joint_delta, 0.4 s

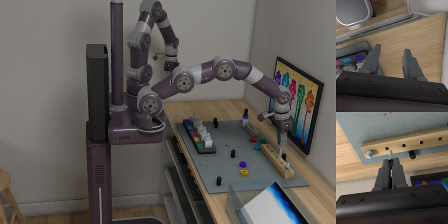R joints 8 53 6 62 2 49 -9, 628 -263 144, 18 0 -98, 0 100 0, 9. L joints 45 -3 23 121 0 38 -72, 256 386 205, 0 0 -100, 45 89 0, 46. Torso joints 702. Base. Camera -152 -1610 898, 18 90 -40, 98 -18 4

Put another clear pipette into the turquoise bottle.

R408343566681475410613498 B500500500
